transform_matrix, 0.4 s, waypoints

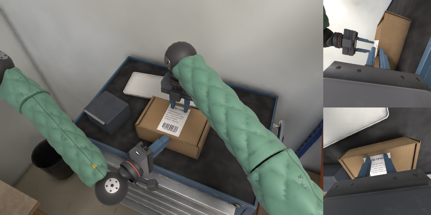R 801 102 93, 0 0 -100, 27 -96 0, 36. L 671 62 80, 100 -6 -6, -7 -2 -100, 12. Base. Camera 404 -189 705, 45 43 -78, 64 -76 -5
right matrix: 0.962 0.274 -0.004 0.801 0.274 -0.962 -0.001 0.102 -0.004 0.000 -1.000 0.093; gripper: 0.036
left matrix: -0.062 -0.066 0.996 0.671 -0.998 -0.020 -0.063 0.062 0.024 -0.998 -0.064 0.080; gripper: 0.012
base: 0.000 0.000 0.000

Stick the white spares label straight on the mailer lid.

right matrix: 0.962 0.273 0.000 0.772 0.273 -0.962 -0.001 0.094 0.000 0.001 -1.000 0.089
left matrix: -0.062 -0.068 0.996 0.673 -0.998 -0.020 -0.064 0.062 0.025 -0.998 -0.066 0.077
